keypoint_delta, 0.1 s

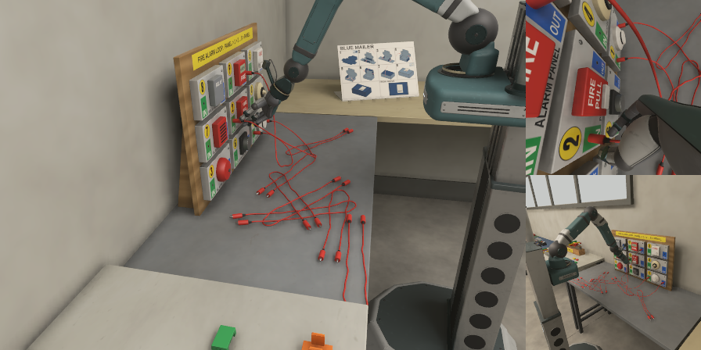R -78 437 1275, -88 41 -24, 19 77 60, 11, tips 15 29 124, 15 66 125, 7 43 73. Base. Camera 1442, -2 45 89, 100 4 0

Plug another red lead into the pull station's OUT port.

R505499500498496499500503504t500500500i499500499m500500501 B500500500
